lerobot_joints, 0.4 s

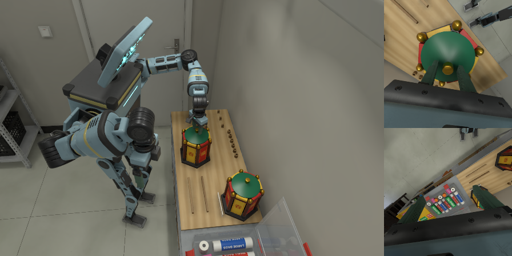R joints 165 52 -132 75 -58 115 -165, 379 -453 592, 0 0 -100, 0 100 0, 110. L joints 111 25 -107 99 100 -77 122, 439 91 250, 0 0 -100, -78 63 0, 44. Torso joints 517. Base. Camera 605 -877 1273, -14 68 -72, 97 24 4
{"right_j1.pos": 164.6, "right_j2.pos": 51.7, "right_j3.pos": -131.8, "right_j4.pos": 74.7, "right_j5.pos": -58.3, "right_j6.pos": 115.1, "right_j7.pos": -164.7, "right_grip.pos": 100, "left_j1.pos": 110.5, "left_j2.pos": 24.8, "left_j3.pos": -106.9, "left_j4.pos": 98.6, "left_j5.pos": 100.3, "left_j6.pos": -77.2, "left_j7.pos": 121.9, "left_grip.pos": 40, "t1.pos": 517.1, "forward.pos": 0.0, "left.pos": 0.0, "turn_left.pos": 0.0}

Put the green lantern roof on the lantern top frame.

{"right_j1.pos": 164.3, "right_j2.pos": 51.7, "right_j3.pos": -131.9, "right_j4.pos": 74.7, "right_j5.pos": -58.3, "right_j6.pos": 114.9, "right_j7.pos": -164.7, "right_grip.pos": 100, "left_j1.pos": 113.9, "left_j2.pos": 25.8, "left_j3.pos": -105.7, "left_j4.pos": 99.4, "left_j5.pos": 103.7, "left_j6.pos": -79.7, "left_j7.pos": 121.4, "left_grip.pos": 40, "t1.pos": 517.9, "forward.pos": 0.1, "left.pos": -0.1, "turn_left.pos": 0.0}
